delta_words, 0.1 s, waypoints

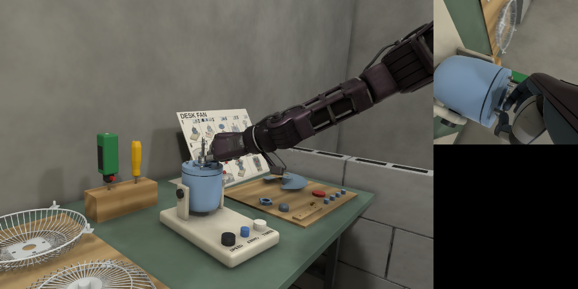R 8 186 728, -28 49 82, -95 0 -33, 0, tips 14 30 90, 15 47 91, 5 37 59, -8 34 53, -18 33 48. Base. Camera 363, 1 20 98, 100 -4 0

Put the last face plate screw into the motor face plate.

R right 1 down 2t500501499i500499499m500500500r500500501l500500500 B500501500
